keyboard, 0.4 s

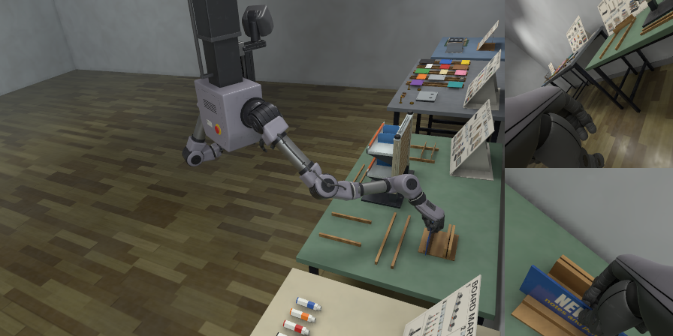R 604 1038 1234, 1 100 -1, 87 -1 -49, 0, tips 15 40 123, 21 52 125, 5 52 125, -11 40 60, -27 38 55. L -10 1011 2018, 16 96 22, -89 24 -39, 27, tips 15 -26 124, 22 -68 125, 5 -67 125, -11 -40 66, -27 -38 59. Base. Camera 1095, -5 49 87, 99 10 0

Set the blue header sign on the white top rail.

R> r22 ring 0 1 -3 little 0 1 -3
